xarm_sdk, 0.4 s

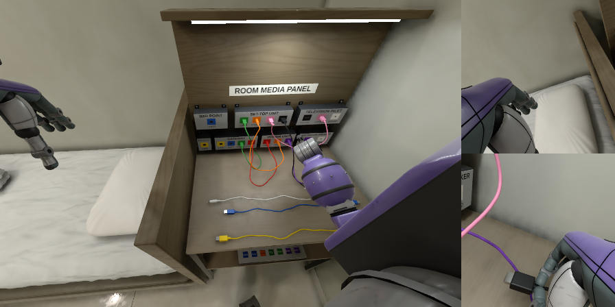R 329 -552 839, 16 -16 -97, -49 -87 6, 0, tips 17 37 106, 19 52 108, 6 44 63, -10 43 56. L 468 152 1187, 0 0 -100, -100 0 0, 96, tips 15 12 123, 21 -106 124, 4 -106 125, -13 -107 122. Base. Head -27 46. Camera 131 -37 1375, 62 -31 -72, -45 -89 0
right.set_servo_cartesian([328.5, -552.4, 839.3, 176.3, -12.5, -28.8])
right.set_gripper_position(0)
right.move_thumb(17.1, 37.3, 105.9)
right.move_index(19.0, 52.4, 107.7)
right.move_middle(6.4, 44.2, 62.8)
right.move_ring(-9.9, 42.7, 55.8)
left.set_servo_cartesian([468.3, 152.2, 1187.0, -179.9, -0.1, -90.0])
left.set_gripper_position(850)
left.move_thumb(15.1, 12.0, 123.1)
left.move_index(21.1, -105.7, 124.2)
left.move_middle(4.0, -106.2, 125.3)
left.move_ring(-12.5, -106.9, 121.5)
base.move(0.0, 0.0, 0.0)
head.move(-26.8, 45.8)

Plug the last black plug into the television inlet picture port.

right.set_servo_cartesian([366.0, -572.4, 906.4, 171.4, -24.5, -19.0])
right.move_thumb(19.1, 47.4, 100.8)
right.move_index(20.9, 42.7, 101.7)
right.move_middle(6.4, 44.2, 62.7)
right.move_ring(-9.8, 42.7, 55.7)
left.set_servo_cartesian([468.2, 152.5, 1187.4, -179.9, -0.1, -90.0])
